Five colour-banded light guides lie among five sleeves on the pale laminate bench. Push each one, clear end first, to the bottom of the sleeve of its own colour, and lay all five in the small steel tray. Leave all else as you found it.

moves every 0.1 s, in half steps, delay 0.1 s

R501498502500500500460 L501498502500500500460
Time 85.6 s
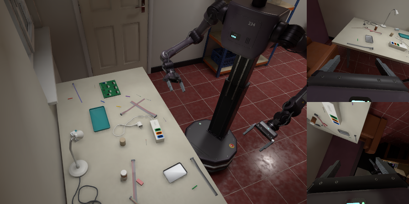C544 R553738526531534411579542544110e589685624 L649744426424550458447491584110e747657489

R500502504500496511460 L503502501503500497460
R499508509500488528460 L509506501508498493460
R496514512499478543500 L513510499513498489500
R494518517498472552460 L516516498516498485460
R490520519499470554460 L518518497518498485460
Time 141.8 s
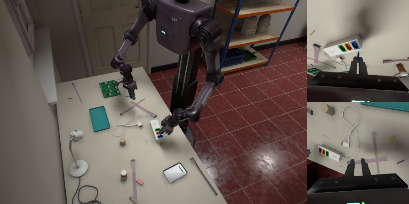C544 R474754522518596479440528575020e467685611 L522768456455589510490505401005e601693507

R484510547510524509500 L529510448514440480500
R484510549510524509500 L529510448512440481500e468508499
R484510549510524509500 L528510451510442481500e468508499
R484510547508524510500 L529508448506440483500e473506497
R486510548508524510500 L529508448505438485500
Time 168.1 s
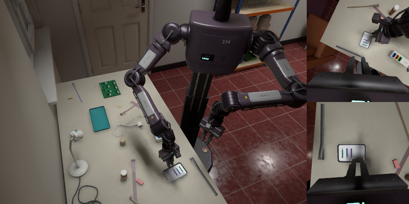C544 R533770404514597479419499442012e482671474 L574723410482597482430500572020e660644420

R416452521502488499500 L466508511500510500500
R415452519500488500500 L466508513500508500500
R415452519501488502500 L466508513500508500500
R418452521503486501500 L466508511500510500500
R417450519503488501500 L466508513500510500500
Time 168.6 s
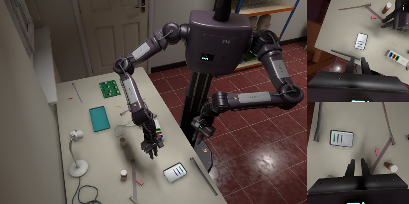C544 R509756409515597482426499433018e468659483 L564725413481597484437500578020e650646419

R417452519501488502500 L468508512500508500500
R418452521501488502500e476454520 L468508510499508503500
R418452521503488501500 L466508511499508503500
R417450519502488499500 L466508513500508500500
R418452521500488500500 L468506512500510500500
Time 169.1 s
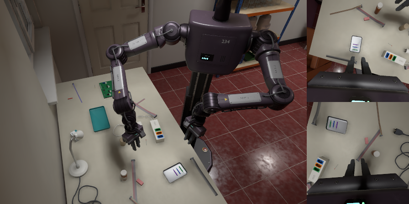C544 R485743414516598485435499424018e460646491 L553728415479597486444500583020e641648419

R424456518501488502500 L469506510498508501500
R435460516501490502500 L474506510498506501500
R449468513501492502500 L479504508501506502500
R466476511500494500500 L489502504501506502500
R485488506500496500500 L495500504
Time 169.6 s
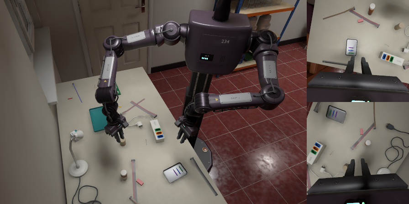C544 R465732418517598487443499418018e457638496 L545730417478597487450500587020e633649419

R497496503
hold
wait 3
L505498502
hold
hold
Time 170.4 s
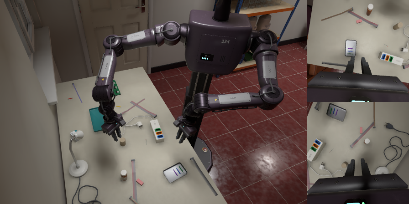C544 R463731418517598488444500417018e456637496 L544731418477597488451500587020e633649419

hold
B497497496
B489490484
R500498504500500500500 B479481469
R494498513 B469472455
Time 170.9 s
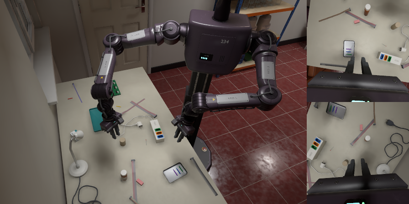C544 R459731424516598488442500419018e455637501 L540731421477597489454499589020e629649421

B461465445
B457463440
B458464441
B463468447
B471474457
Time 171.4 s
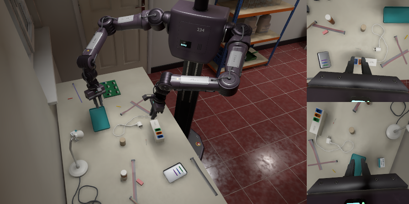C544 R426731483514598484426500433018e441637553 L504730462475597493474501597020e595649438

B481483472
B492493487
L503500492 B497494490
B496486479
B492475462
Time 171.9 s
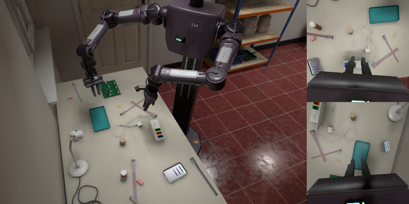C544 R419730502512598483420500440018e438638577 L496731475474597496483499599020e581649448

B488466448
B484459438
B482455434
B483456435
B485461440
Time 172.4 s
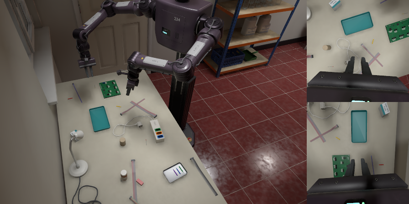C544 R396731557509598481409500459018e433637620 L464730513474597501505500600020e545649464

B487468450
B491477464
B495487480
hold
hold
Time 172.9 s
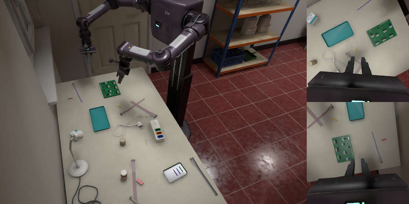C544 R389731591506598479404500472018e435637654 L451730538475597505519500598020e521649481

hold
hold
hold
hold
hold
